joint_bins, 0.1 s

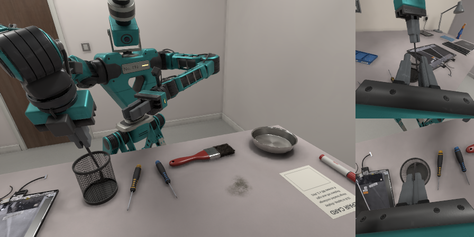R joints -51 132 39 63 -44 106 -142, 443 -403 174, -37 24 -90, 57 82 -2, 5. L joints 88 6 -99 98 -18 -15 -74, 409 -255 179, 22 -97 -9, -98 -22 0, 20. Torso joints 140. Camera 846 -504 369, -64 65 -41, 73 68 -7

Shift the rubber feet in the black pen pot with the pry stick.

127 129 128 126 128 129 127 0 128 128 128 128 128 128 128 54 128
